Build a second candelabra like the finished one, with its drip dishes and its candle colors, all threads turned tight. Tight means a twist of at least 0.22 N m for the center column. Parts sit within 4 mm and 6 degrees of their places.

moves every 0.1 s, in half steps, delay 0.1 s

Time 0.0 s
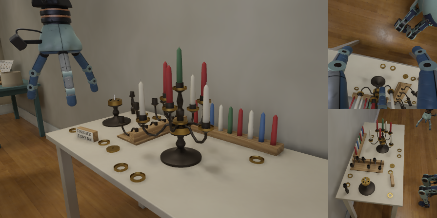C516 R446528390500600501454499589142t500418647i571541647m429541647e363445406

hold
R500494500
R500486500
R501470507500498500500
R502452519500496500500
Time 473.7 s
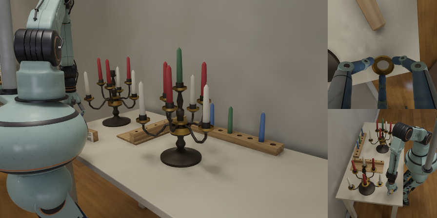C516 R382594561500600500400500507048t500470646i529517646m472516646e392448536

R532434469
R533432468
R535434467497500500500
R533434468
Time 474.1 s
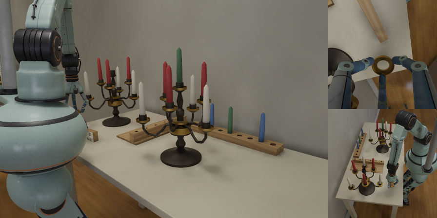C516 R389579554500600500400500507048t500470646i529517646m472517646e398435524

R533434468
R535432467
R535434467
R533434468499502498500i492496498m507495497
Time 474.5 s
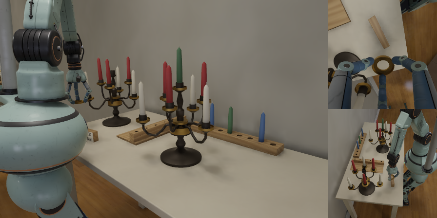C516 R397564547499600500400499507048t500470646i529517646m472517646e403424509

R533434468
R535434467
R535434467
R535432467
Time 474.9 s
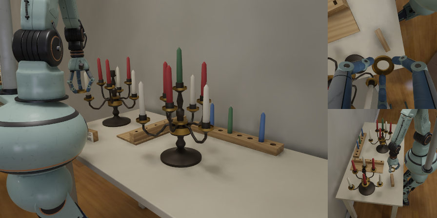C516 R404549539500600500400500508048t500470646i529517646m472516646e406415490

R533434468
R535434470
R536434468
R535434467
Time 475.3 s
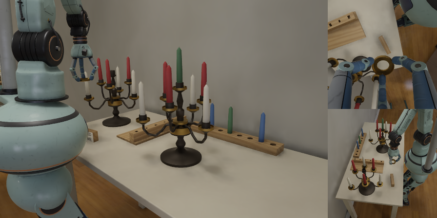C516 R412535532499600500400499508048t500470646i529517646m472516646e406411471

R533434468496502498500
R533434471
R534436475
R530444489
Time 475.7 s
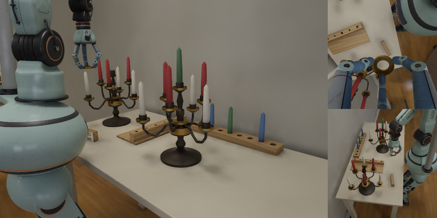C516 R419520525500600499400500508048t500470646i529517646m472516646e402410455

R525458508
R520472535
R515484554
R511492571
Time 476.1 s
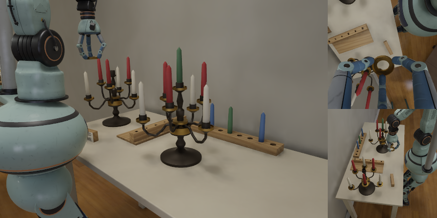C516 R423513531500600499400500508048t500470646i529517646m472516646e403410458

R507498579
R505502583
R507502582
R507500582
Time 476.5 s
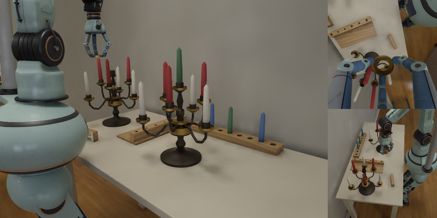C516 R424513546500600498400500508048t500470646i529517646m472516646e406411470

R507500582502502499500
R507500582
R507500582
R507500582
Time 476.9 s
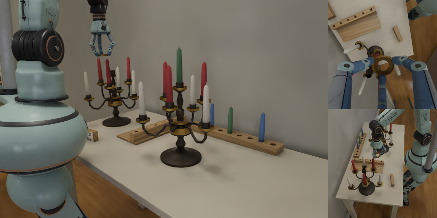C516 R426513567500600498400501509048t500470646i529517646m472516646e410415490

R507502582
R507502582
R505502580
R505508573
